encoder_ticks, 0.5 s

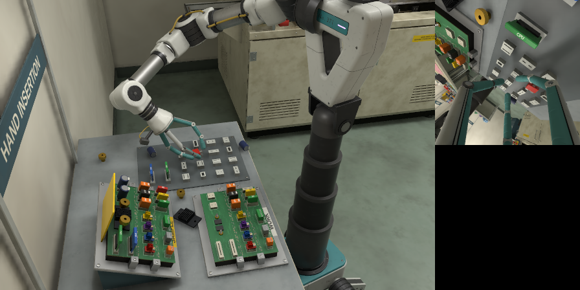R joints 53 51 -75 81 -76 95 -51, 363 -200 61, -57 33 -75, -29 -94 -19, 36, tips 0 -15 200, 25 14 200, -25 15 200. Torso joints 484. Base. Camera 758 748 892, -35 -71 -61, -89 45 -1
2650,2632,1198,2967,1184,3133,1466,36,0,-15,200,25,14,200,-25,15,200,484,0,0,2048

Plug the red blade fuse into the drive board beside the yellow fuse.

2673,2598,1184,2914,1152,3220,1054,36,0,-15,200,25,14,200,-25,15,200,484,0,0,2048
